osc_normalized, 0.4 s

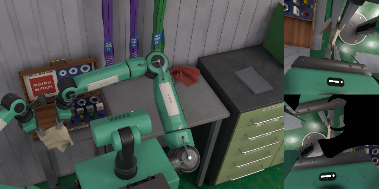R 420 168 208, 1 32 -95, 100 -5 0, 6. L 426 238 187, -2 -33 -94, -100 6 0, 7. Base. Camera -528 222 1282, 65 -30 -70, -40 -92 3

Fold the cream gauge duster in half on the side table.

[0.181, 0.003, 0.036, 0.016, -0.011, 0.001, 0.90, 0.179, -0.026, -0.022, -0.270, 0.027, -0.004, 0.90, 0.000, 0.000, 0.000]
